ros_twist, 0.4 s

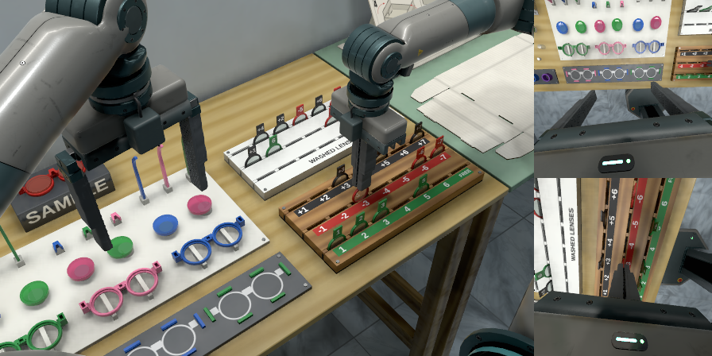R 500 -138 48, 0 0 -100, -99 11 0, 2. L 511 247 263, 0 0 -100, 0 -100 0, 128. Base. Camera 49 437 771, 56 -45 -70, -66 -75 -5

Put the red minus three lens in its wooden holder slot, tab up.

right_twist: {linear: {x: 0.000, y: 0.001, z: -0.013}, angular: {x: 0.00, y: 0.00, z: 0.00}}
right_gripper: {position: 0.000}
left_twist: {linear: {x: 0.000, y: 0.000, z: 0.000}, angular: {x: 0.00, y: 0.00, z: 0.00}}
left_gripper: {position: 0.128}
cmd_vel: {linear: {x: 0.000, y: 0.000}, angular: {z: 0.000}}
